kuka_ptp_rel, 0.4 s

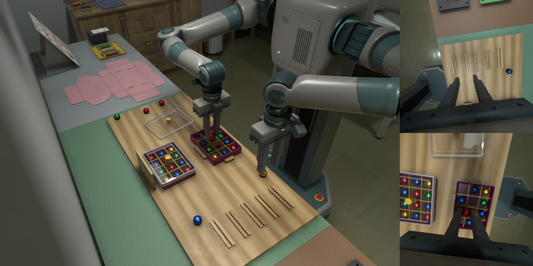R joints 79 16 -87 108 -101 94 2, 512 12 97, 0 -1 -100, -100 0 0, 27. L joints 110 57 -113 121 -84 79 -28, 511 308 182, 0 0 -100, 100 0 0, 41. Torso joints 691. Base. Camera 965 698 791, -39 -66 -64, -85 53 -3

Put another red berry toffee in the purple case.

R: PTP_REL {A1 -2.84, A2 -0.57, A3 -2.25, A4 -0.14, A5 -3.81, A6 -2.09, A7 0.78}
R: GRIP(22.2)
